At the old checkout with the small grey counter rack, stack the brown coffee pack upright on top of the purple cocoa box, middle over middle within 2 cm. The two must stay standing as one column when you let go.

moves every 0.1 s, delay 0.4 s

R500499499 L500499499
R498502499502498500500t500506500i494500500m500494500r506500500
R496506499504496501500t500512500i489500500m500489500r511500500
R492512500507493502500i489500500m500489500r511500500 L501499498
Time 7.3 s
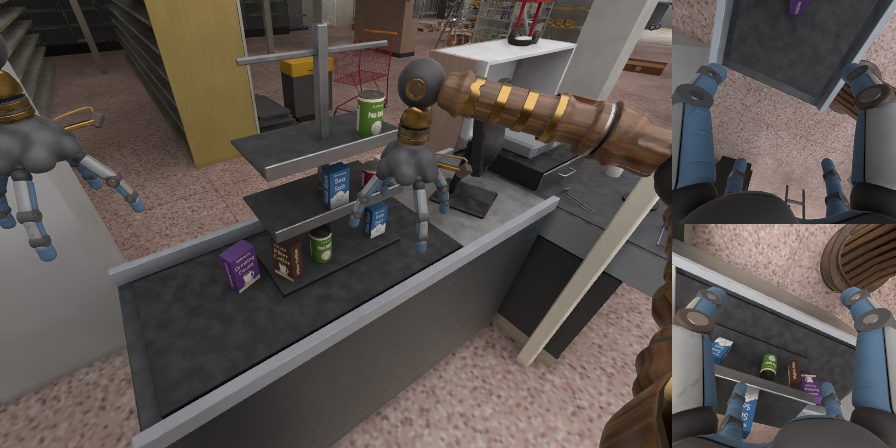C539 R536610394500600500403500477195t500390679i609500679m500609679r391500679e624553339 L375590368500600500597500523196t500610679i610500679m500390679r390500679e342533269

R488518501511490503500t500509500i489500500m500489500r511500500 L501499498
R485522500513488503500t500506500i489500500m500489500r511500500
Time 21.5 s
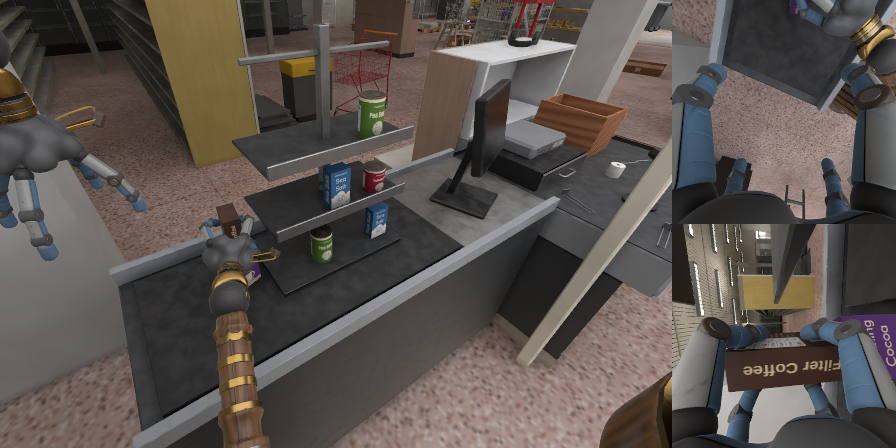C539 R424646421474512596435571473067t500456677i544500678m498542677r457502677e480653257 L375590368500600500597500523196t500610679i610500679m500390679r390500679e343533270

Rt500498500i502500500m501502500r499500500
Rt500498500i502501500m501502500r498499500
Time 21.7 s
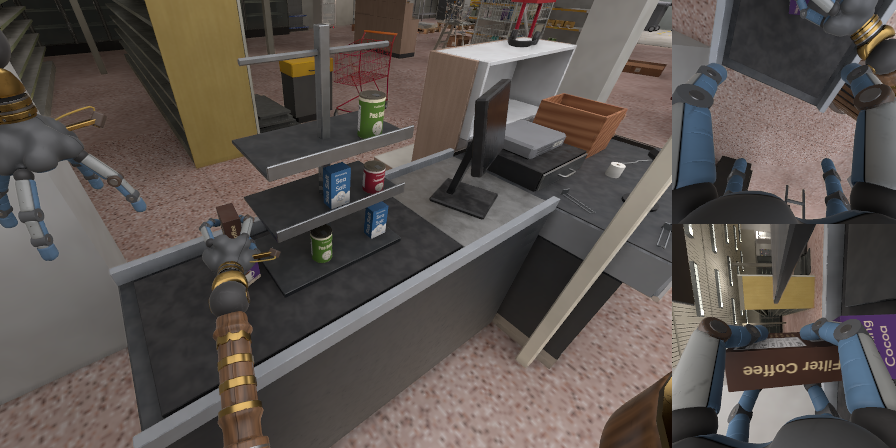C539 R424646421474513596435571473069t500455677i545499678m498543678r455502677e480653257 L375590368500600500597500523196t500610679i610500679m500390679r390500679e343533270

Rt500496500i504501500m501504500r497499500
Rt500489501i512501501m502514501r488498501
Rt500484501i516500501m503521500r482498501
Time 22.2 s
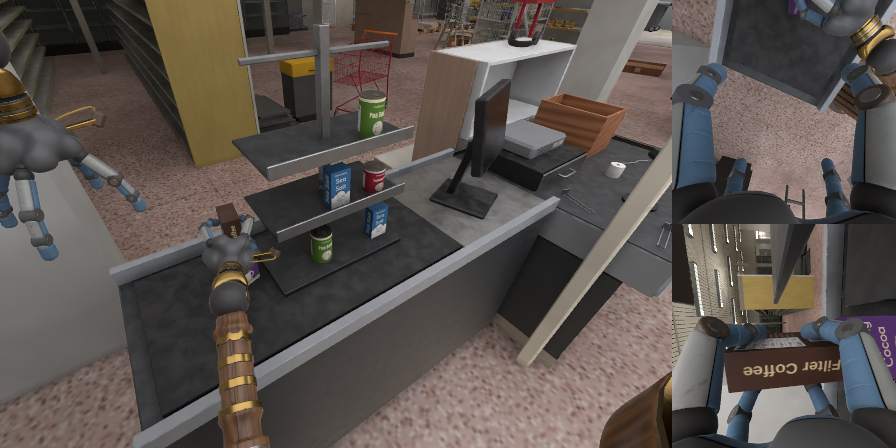C539 R424646421474512596435571473073t500452677i547500678m497546678r453502678e480653257 L375590368500600500597500523196t500610679i610500679m500390679r390500679e343533270

Rt500490500
Ri506500500
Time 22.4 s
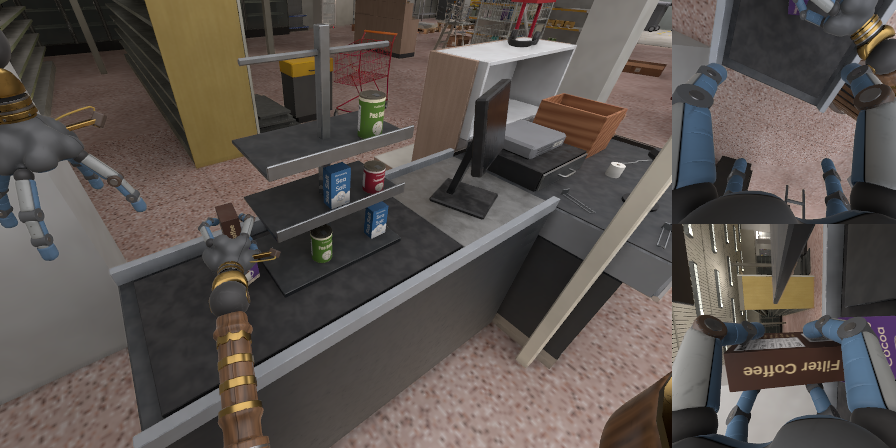C539 R424646421474513596435571473092t500444678i556500679m499555679r445501678e480653257 L375590368500600500597500523196t500610679i610500679m500390679r390500679e343533270

hold
hold
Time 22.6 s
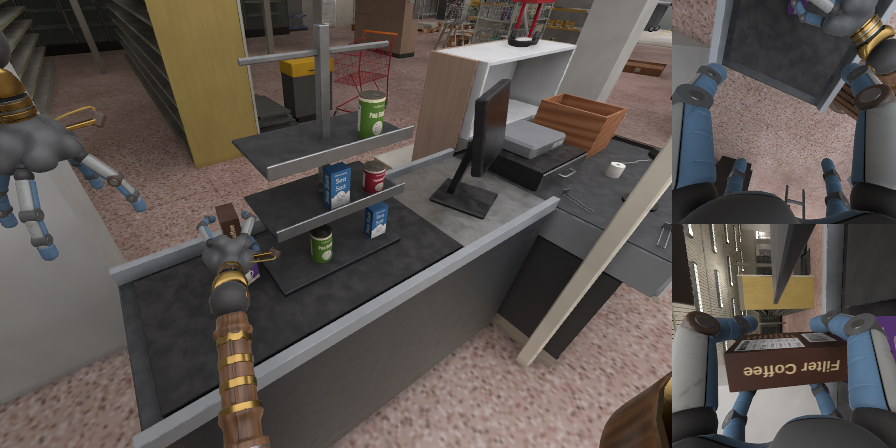C539 R424646421474513596435571473116t500432679i566500679m500568679r433500679e480653257 L375590368500600500597500523196t500610679i610500679m500390679r390500679e343533270

R504499494
R507499487
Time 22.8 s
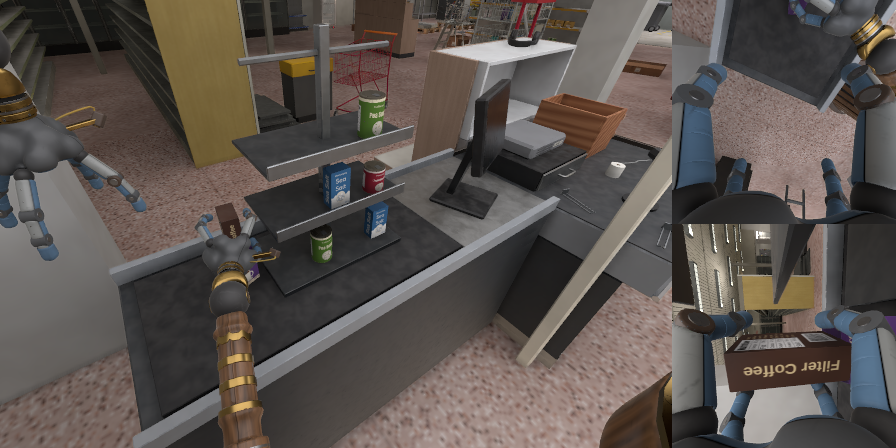C539 R424646421474513596435571473124t500428678i572500679m500572679r429500678e480653257 L375590368500600500597500523196t500610679i610500679m500390679r390500679e343533270

R511498478
R514497469
R514496462
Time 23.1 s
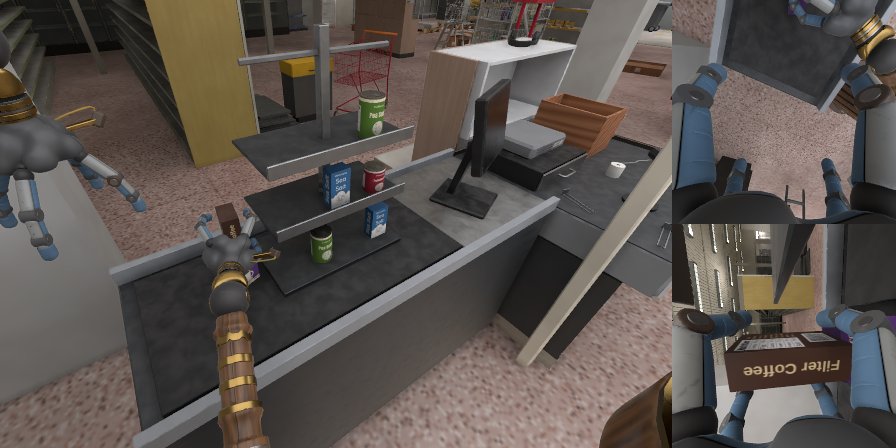C539 R424646421474513596435571473124t500428679i572500679m500572679r428500678e481654256 L375590368500600500597500523196t500610679i610500679m500390679r390500679e343533270

R514494458
R512494461
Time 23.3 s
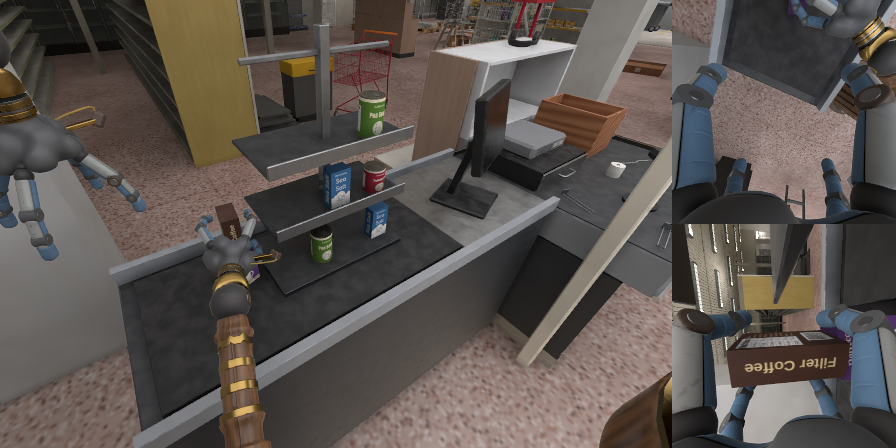C539 R426646417474513596435571473124t500428679i572500679m500572679r428500678e483656252 L375590368500600500597500523196t500610679i610500679m500390679r390500679e344533270

R510493467
R508495475
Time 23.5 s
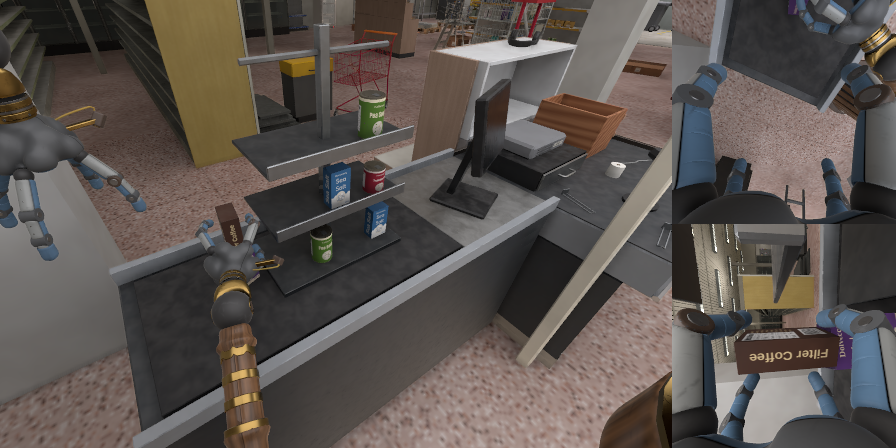C539 R429645410473512596435571473124t500428679i572500679m500572679r428500678e488659246 L375590368500600500597500523196t500610679i610500679m500390679r390500679e343533270

R506496482
R504497489
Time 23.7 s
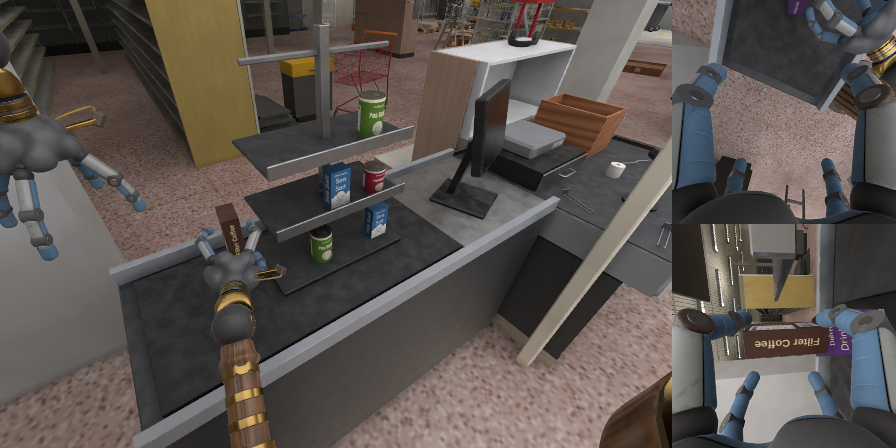C539 R431644401473512596435571473124t500428679i572500679m500572679r428500678e492662239 L375590368500600500597500523196t500610679i610500679m500390679r390500679e343533270

R503498494
hold
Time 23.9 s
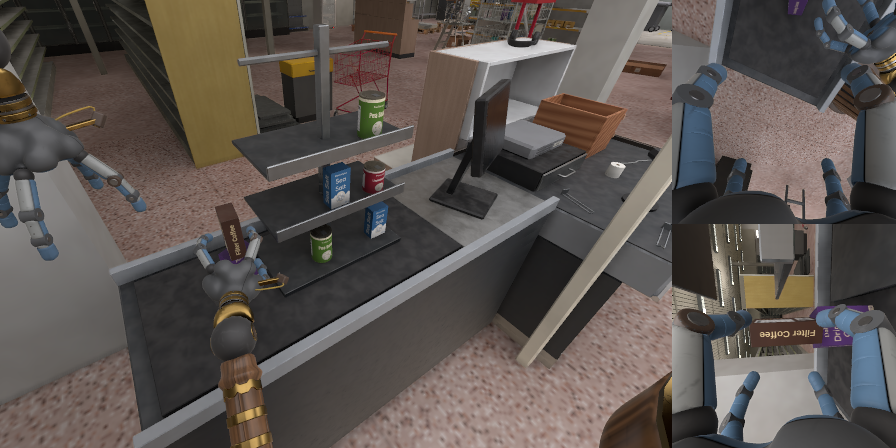C539 R433643395473512596435571473124t500428679i572500679m500572678r428500678e494663235 L375590369500600500597500523196t500610679i610500679m500390679r390500679e343533271

hold
hold
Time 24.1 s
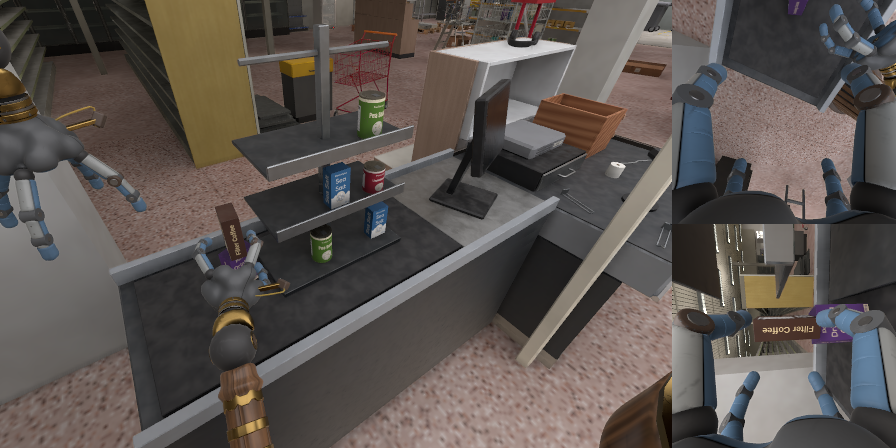C539 R434642391473512596435571473124t500428679i572500679m500572678r428500678e495663233 L375590369500600500597500523196t500610679i610500679m500390679r390500679e343533271

hold
hold
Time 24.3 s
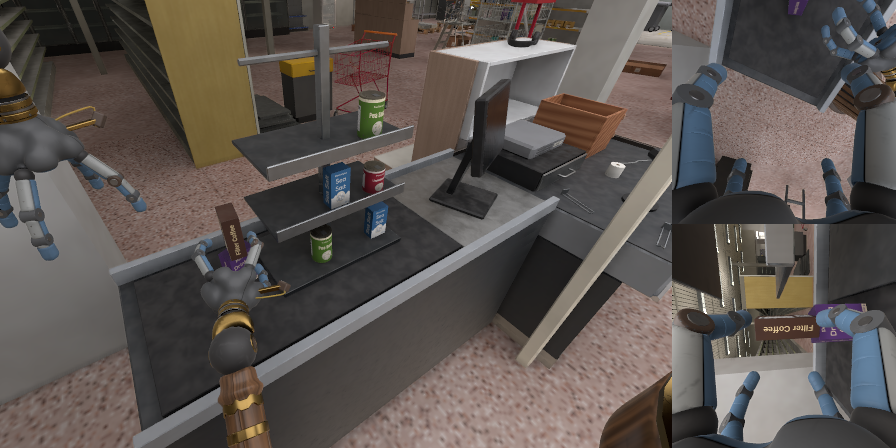C539 R434642390474513596435571473124t500428679i572500679m500572678r428500678e495663232 L375590369500600500597500523196t500610679i610500679m500390679r390500679e343533271

hold
hold
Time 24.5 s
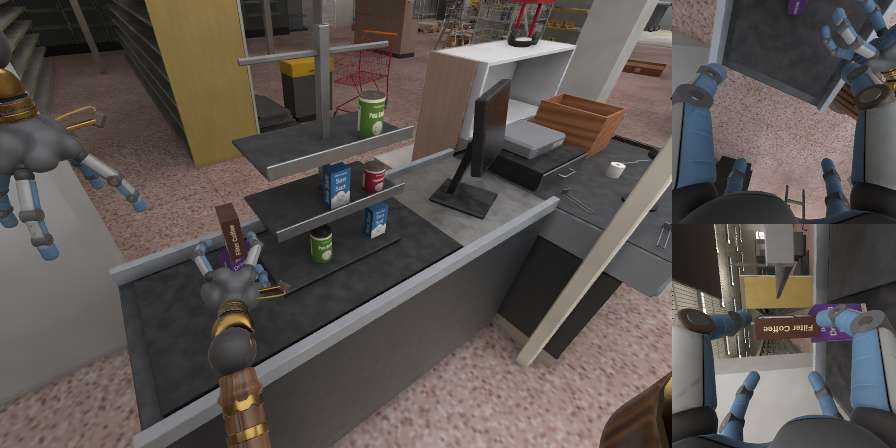C539 R434642391474513596435571473124t500428679i572500679m500572678r428500678e495663232 L375590369500600500597500523196t500610679i610500679m500390679r390500679e343533271

hold
hold
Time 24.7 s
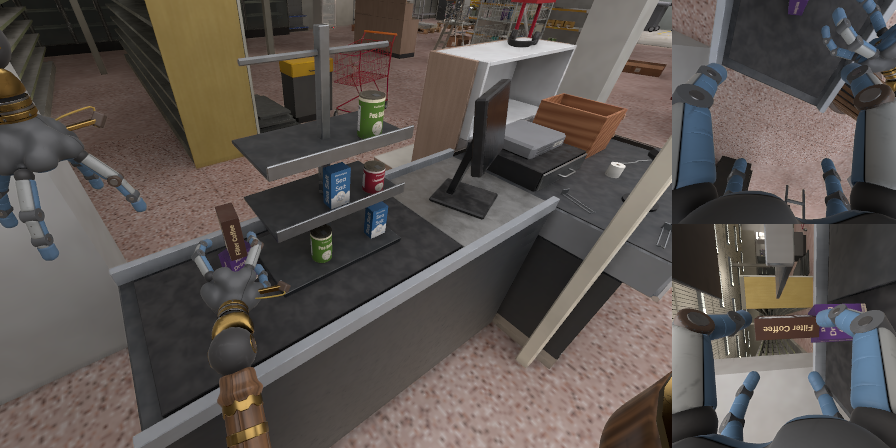C539 R434642391474513596435571473124t500428679i572500679m500572678r428500678e495663232 L375590369500600500597500523196t500610679i610500679m500390679r390500679e343533271

hold
hold
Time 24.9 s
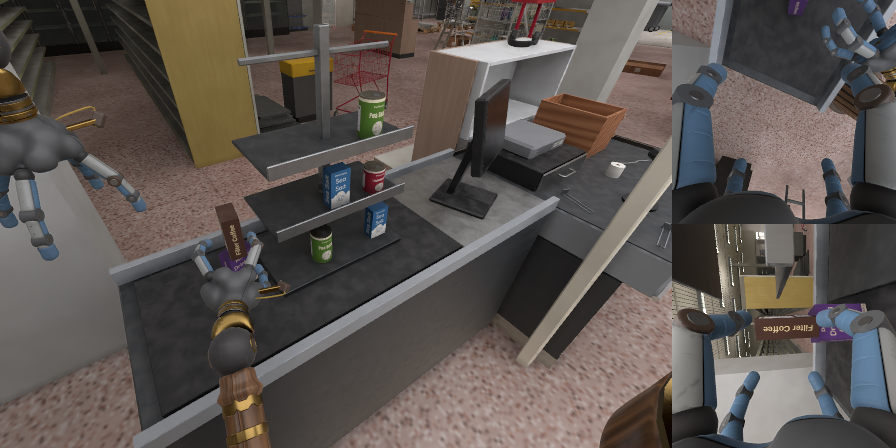C539 R434642391474513596435571473124t500428679i572500679m500572678r428500678e495663232 L375590369500600500597500523196t500610679i610500679m500390679r390500679e343533270

hold
hold
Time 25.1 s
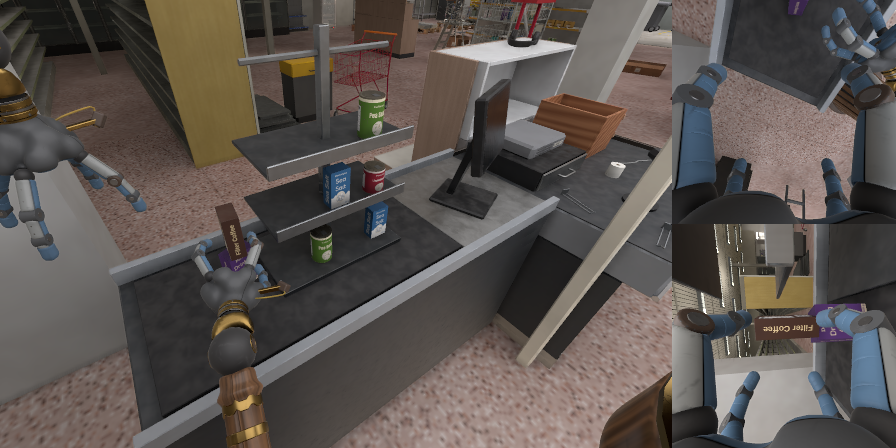C539 R434642391474513596435571473124t500428679i572500679m500572679r428500678e495663232 L375590369500600500597500523196t500610679i610500679m500390679r390500679e343533270

done
